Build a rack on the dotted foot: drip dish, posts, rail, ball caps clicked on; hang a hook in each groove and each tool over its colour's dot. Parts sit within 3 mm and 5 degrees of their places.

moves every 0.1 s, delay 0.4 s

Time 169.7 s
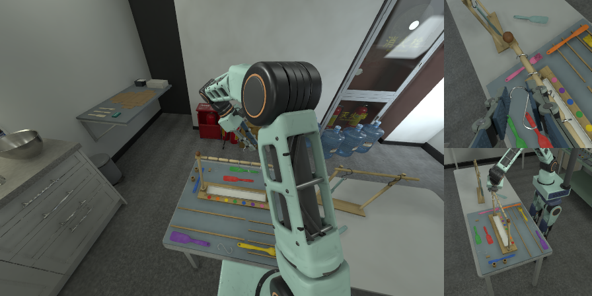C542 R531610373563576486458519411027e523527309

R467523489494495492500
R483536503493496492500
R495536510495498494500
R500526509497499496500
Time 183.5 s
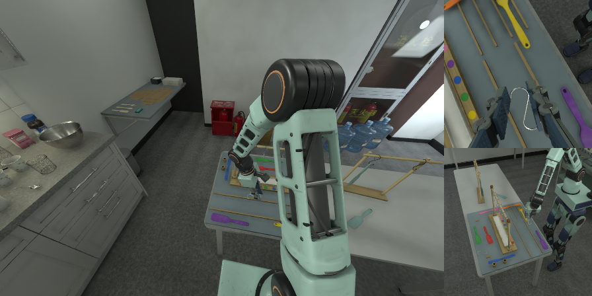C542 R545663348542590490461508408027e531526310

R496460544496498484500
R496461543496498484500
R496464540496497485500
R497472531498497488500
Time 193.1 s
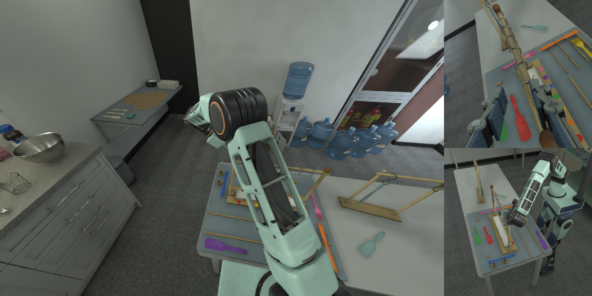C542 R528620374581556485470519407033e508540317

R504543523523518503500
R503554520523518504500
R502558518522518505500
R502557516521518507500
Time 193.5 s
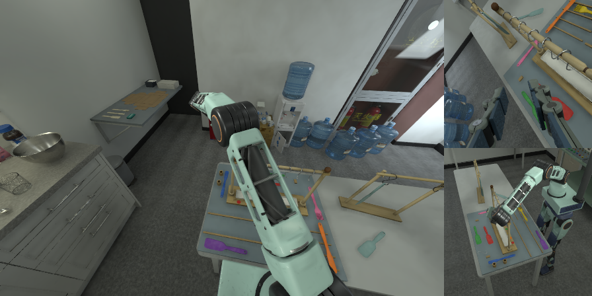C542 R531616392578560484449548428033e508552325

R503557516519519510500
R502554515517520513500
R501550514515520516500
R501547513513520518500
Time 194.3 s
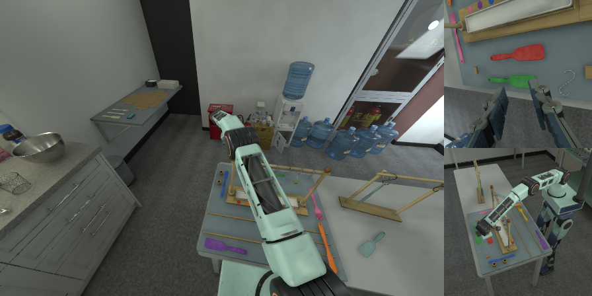C542 R533661408552584485415553505033e517577337

R501538511511517518500
R501529509509513514500
R499520506506509510500
R499510503503504505500
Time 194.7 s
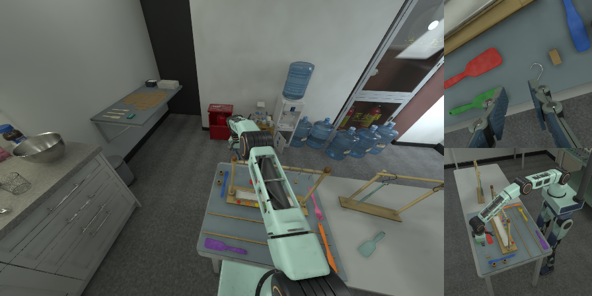C542 R533680414521597489411524538033e530582340

hold
hold
hold
hold
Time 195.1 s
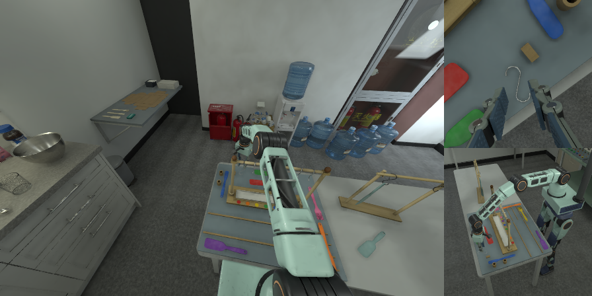C542 R534693418499600499419500558033e540583341

hold
hold
R501512504
R502523508
R501525508
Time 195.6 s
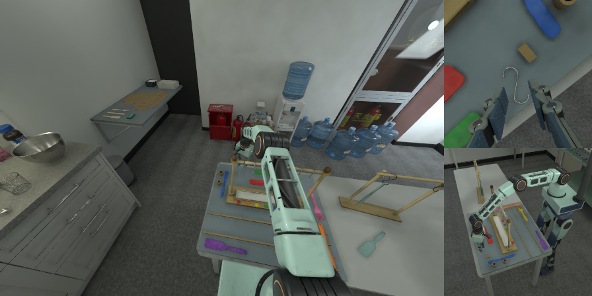C542 R534694418498600500419498559033e541583341

R501519507
R500515504
R500512501
R500502498
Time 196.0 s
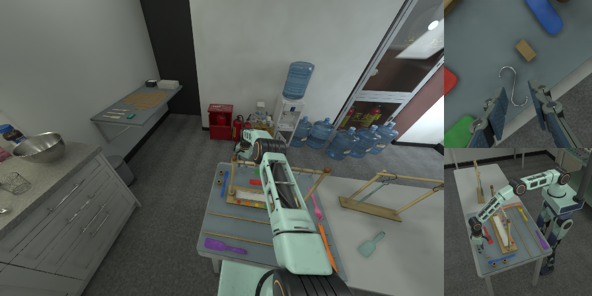C542 R534700420498600499419499559033e541590341

R499494495
R497494488
R495497480
R496500481
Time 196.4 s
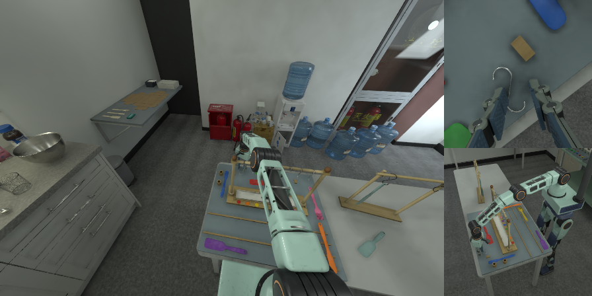C542 R534706422498600500419498559033e540601342

R497502487
R498506494
R499508498
R499509499
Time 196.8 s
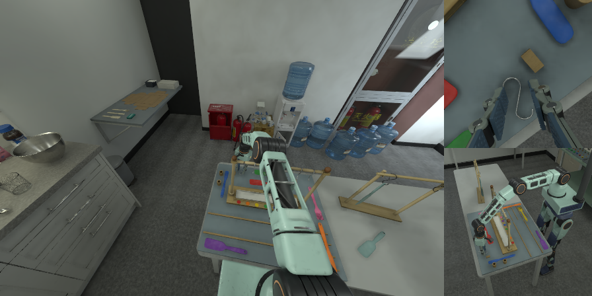C542 R533704415498600500419498559033e540586342

R499508500
hold
R500509500500500501493
hold
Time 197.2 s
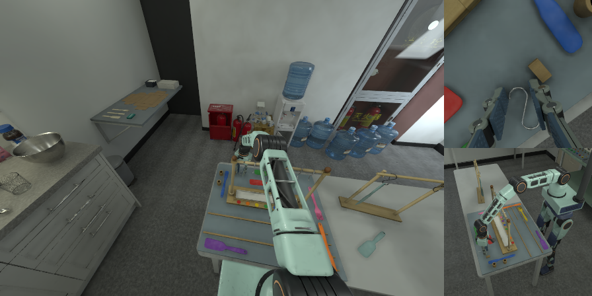C542 R532706413498600500419498559033e540586341

hold
R498508501
R498508500500500501497
R498508500
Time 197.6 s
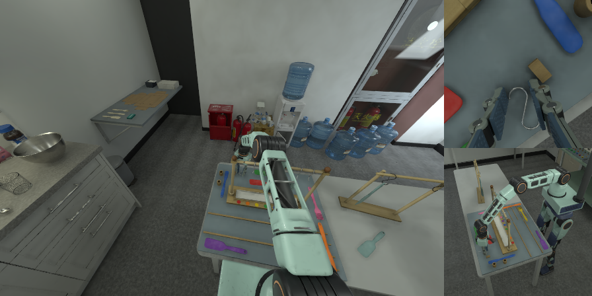C542 R532706413499600500419499559031e540587342

hold
hold
hold
hold
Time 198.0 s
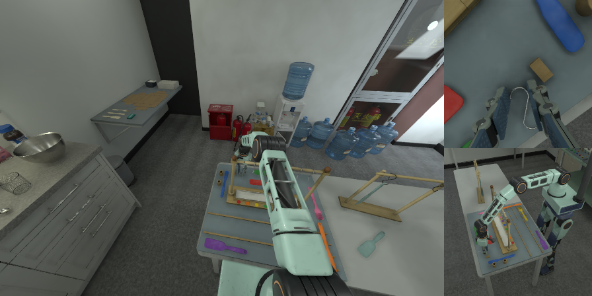C542 R533706413499600500419499559027e539587342

R499494500
R499480499499498501500
R499465497498493499500e503474496
R498457491495488497500
R497450488492482494500
R496445485490477492500
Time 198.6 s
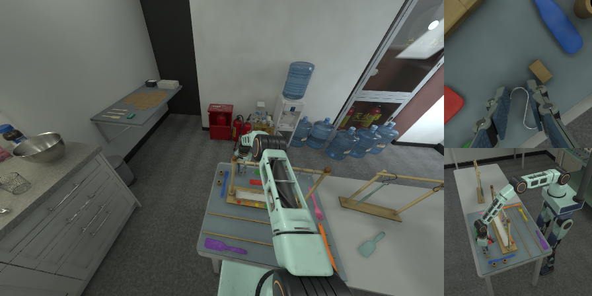C542 R532704412499600499419499559027e540586341

R496442483489475491500
R496442483488475490500
R496442484488475490500
R496442484488475490500
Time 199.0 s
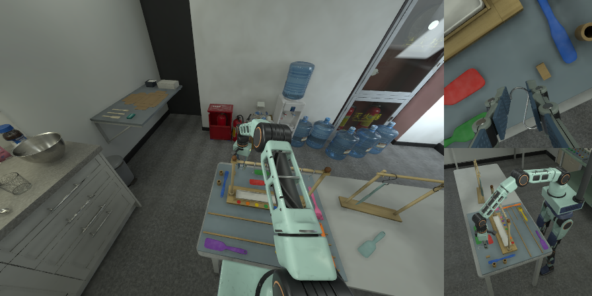C542 R531685408506599492408509539027e538573339

R497441483488475491500
R496441484488475491500
R496442484489475490500
R496443484489475490500
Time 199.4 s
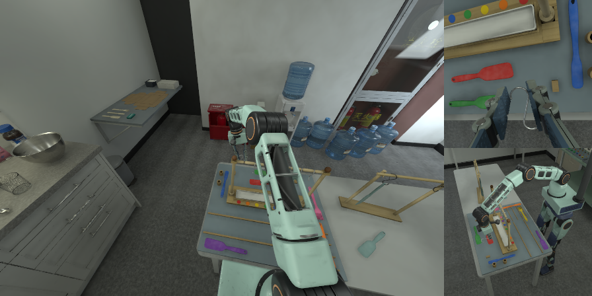C542 R530659401525595482403525500027e531562335

R497443481488476490500
R498445477488476491500
R501451468488478492500e499464471
R504460457488482492500e504462467
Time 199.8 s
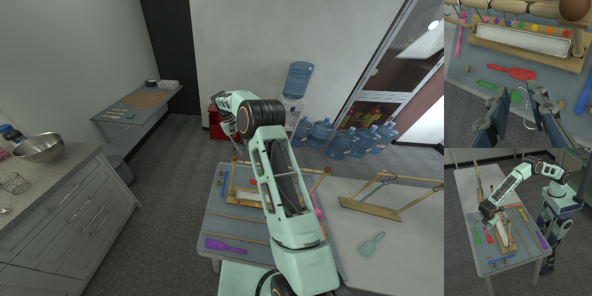C542 R528634394545587481416534459027e524550328

R508473450490486493500e506464464
R509484445490490495500e507467462
R510490441490492496500e508471462
R508496444490493496500
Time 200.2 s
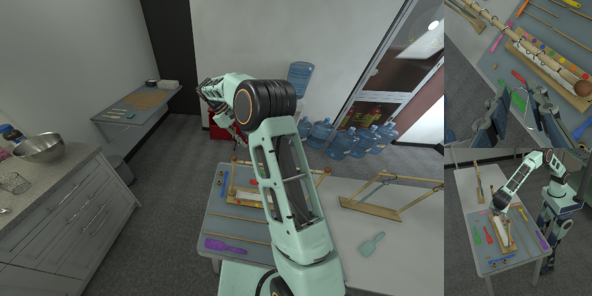C542 R528611382561578486440534427027e521536317

R500513461489492495500
R490532481487491494500
R482542505488493495500
R480542521491495497500
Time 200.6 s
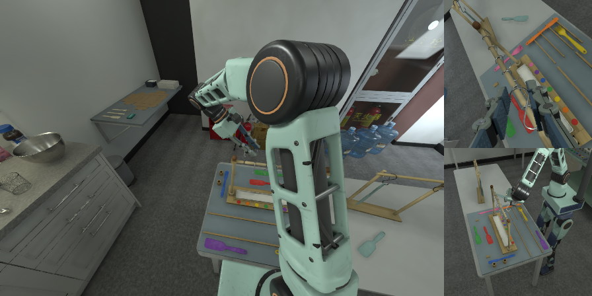C542 R532604357570571487456527414027e524520300

R484533522494496498500
R490522515496498499500
R495511507499499500500
R499503502
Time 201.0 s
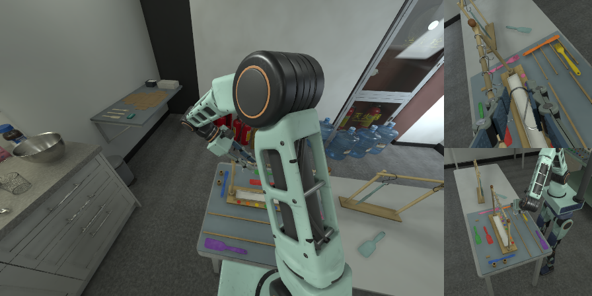C542 R528617352577562485469515406027e520523302

hold
hold
hold
hold
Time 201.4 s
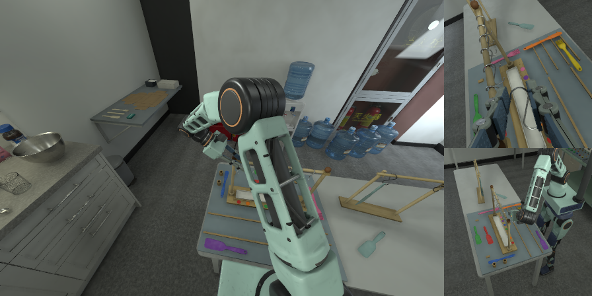C542 R524625358578560484472511404027e514534312

hold
R501500507
R502501514501500500500
R503502517
R503502515501500500500
R503504512
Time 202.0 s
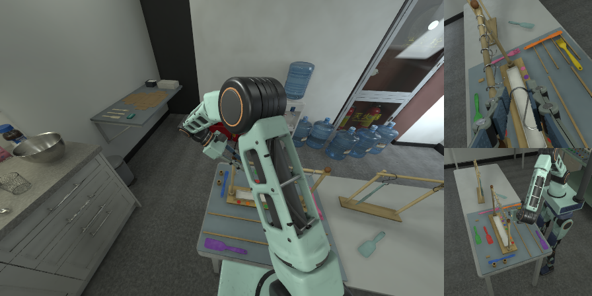C542 R524625358578561484472511404027e514533312

R502506509
R501508508
R501508507
R501508505
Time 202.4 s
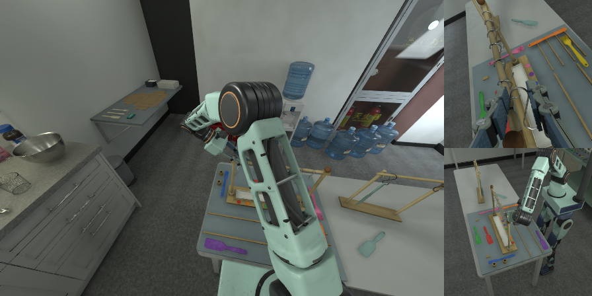C542 R525626364578561485472512405027e514536315

R501506504501500500510
R500504502
hold
hold
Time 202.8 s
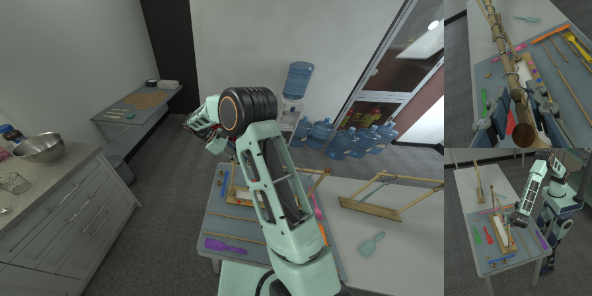C542 R525629368578561485472512405027e513540318

hold
hold
hold
hold
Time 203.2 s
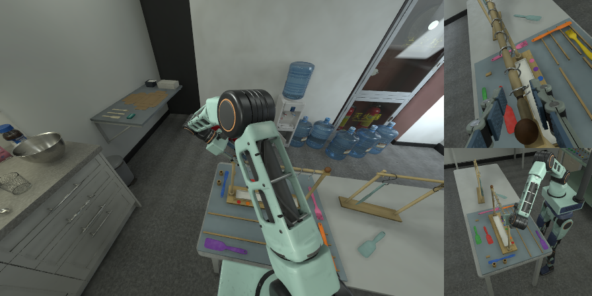C542 R526631369578561485472513405037e513541319

hold
hold
hold
hold
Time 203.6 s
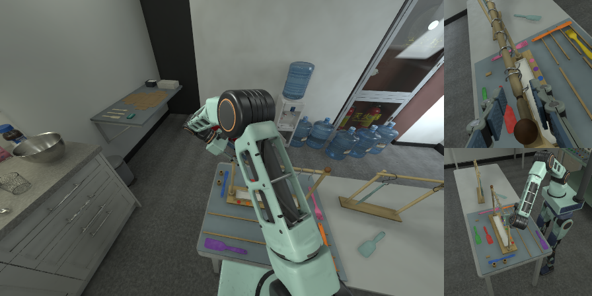C542 R526631369578561486472513405037e513541319

hold
hold
hold
hold
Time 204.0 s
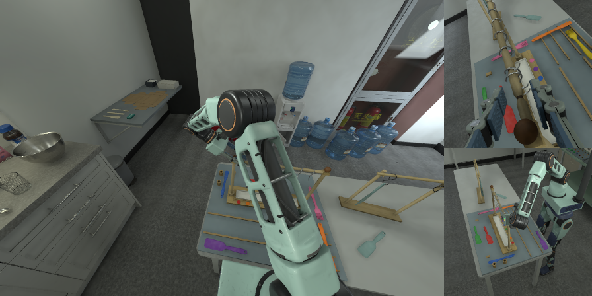C542 R526631369578561486472513405037e513541319

hold
hold
hold
hold
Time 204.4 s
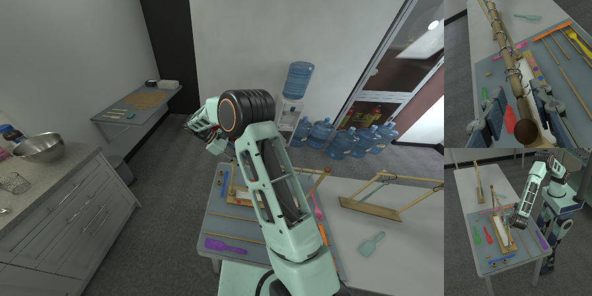C542 R526631369578561486472513405037e513541319

R492491502
R484483503
R482481503
R486484502
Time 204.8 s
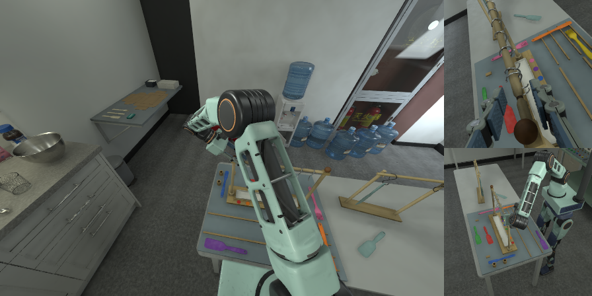C542 R526631369578561486472513405037e513541319

R492491502
R497497501
R500500500
hold
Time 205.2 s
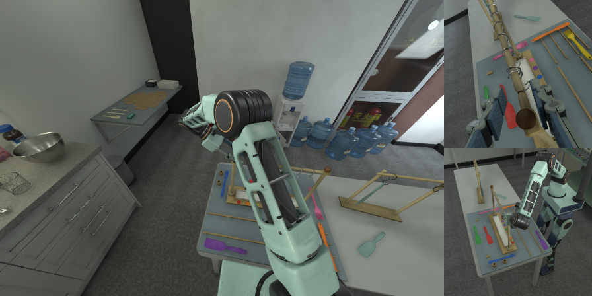C542 R520625370578561486472513405037e511541318

B499500500
B490500500
B475500500
B462499500
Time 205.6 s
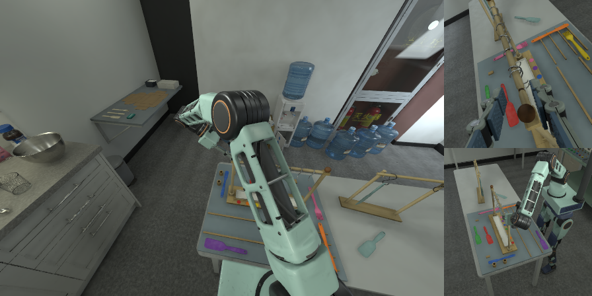C542 R518622371578561486472513405037e510541318

B458499500
B463500500
B477500500
hold
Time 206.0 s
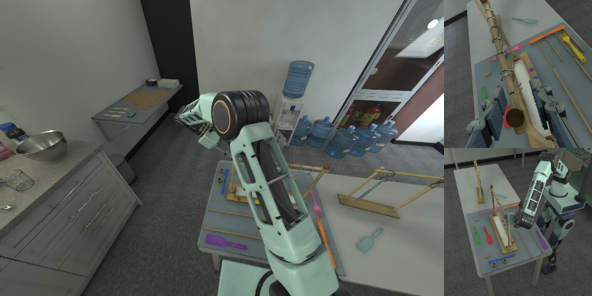C542 R518623370578561485472513405037e510541319

hold
hold
hold
hold
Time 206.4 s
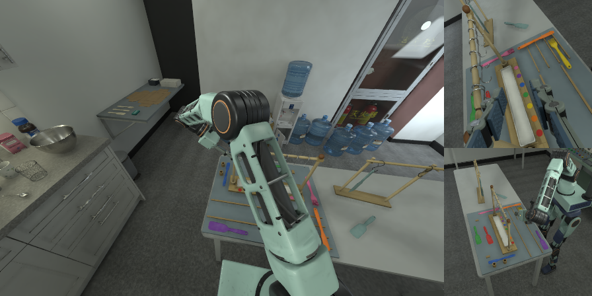C542 R518622371578561486472513405037e510541319

hold
R496503489500499506489
R491507476500499513500
R489509463501500519500
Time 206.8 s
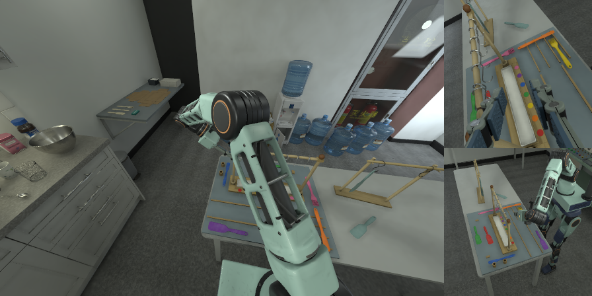C542 R518622371578561486472513405037e510541318

R488512456502502524500
R487513451504505527500
R486513450505508527500
R486513451506511526500
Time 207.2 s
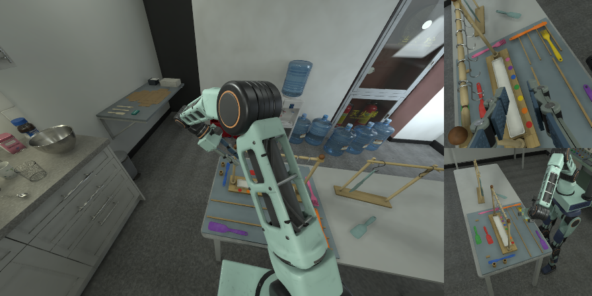C542 R516625364570570487472510405026e513535314

R487512453507513525500
R489511459508516523500
R493510470509518521500
R500508493510520517500
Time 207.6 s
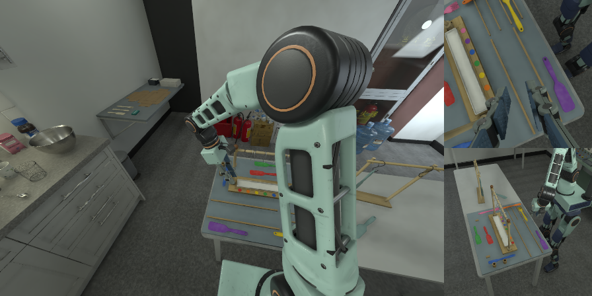C542 R510631342537592488462504408026e526518296

R508506515510522514500
R513505527510523513500
R515504531511523511500
R516504532512523510500
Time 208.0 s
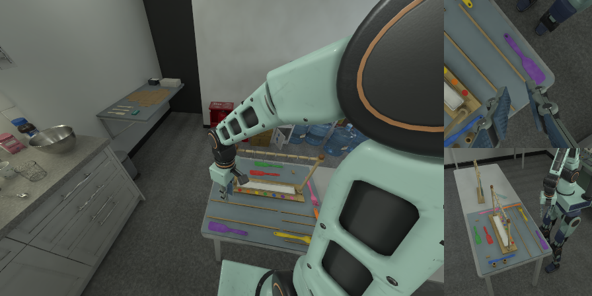C542 R507636327504600498440500420026e535508274

R516504534513524509500
R518504537513524507500
R518504538513522505500
R518505536513520503500
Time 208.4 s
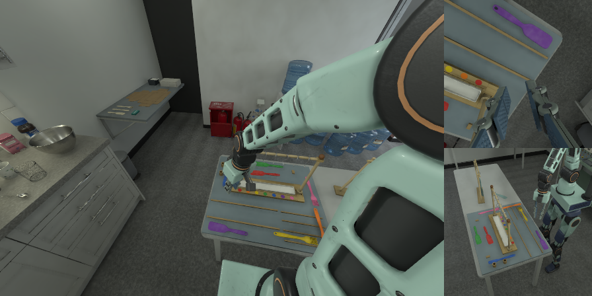C542 R512638339488598516416498446026e538507269

R516505532512518502500
R514504530511516501500
R515503531511516499500
R516504532511516497500e468510519
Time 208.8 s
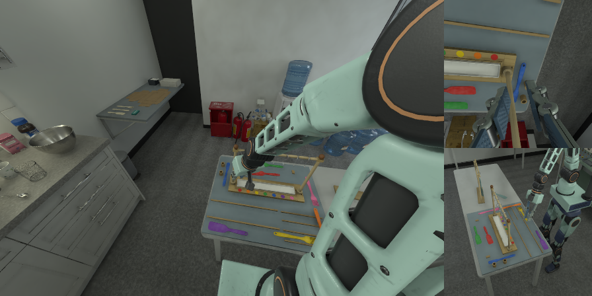C542 R520640355488591539403496478026e540507273

R515503529511514496500e472511520
R513503523508511497500e476510516
R507501515506507498500e483508511
R502501506
